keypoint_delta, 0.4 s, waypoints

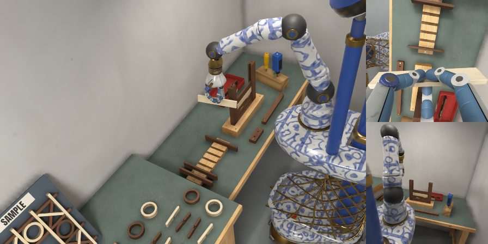R -9 1079 1242, -6 99 -9, -56 4 83, 7, tips 0 -12 145, 8 1 143, -13 8 147. Base. Camera 1395, -11 69 72, 99 15 0

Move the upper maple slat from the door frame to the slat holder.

R484643474489500502501500492t500504498i493502497m511492493 B500500500
